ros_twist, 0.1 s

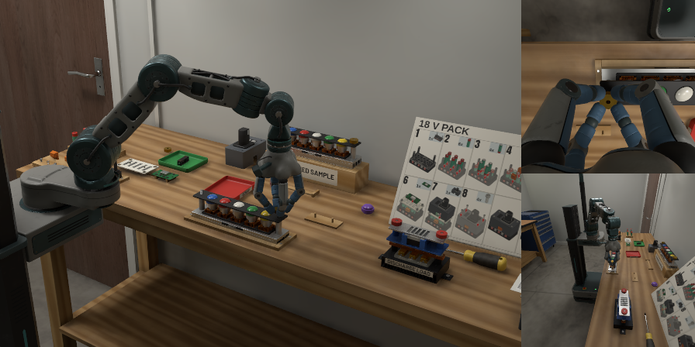R 317 -563 100, 0 0 -100, 71 70 0, 19, tips 0 -19 157, 19 0 157, 0 19 157, -19 0 157. Base. Camera -1007 -1400 875, 76 51 -40, 56 -83 0

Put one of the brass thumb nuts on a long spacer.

twist: {linear: {x: 0.001, y: -0.002, z: -0.027}, angular: {x: 0.00, y: 0.00, z: 0.00}}
gripper: {position: 0.004}
thumb: {thumb_x: 0.000, thumb_y: 0.000, thumb_z: 0.000}
index: {index_x: 0.000, index_y: 0.000, index_z: 0.000}
middle: {middle_x: 0.000, middle_y: 0.000, middle_z: 0.000}
ring: {ring_x: 0.000, ring_y: 0.000, ring_z: 0.000}
cmd_vel: {linear: {x: 0.000, y: 0.000}, angular: {z: 0.00}}
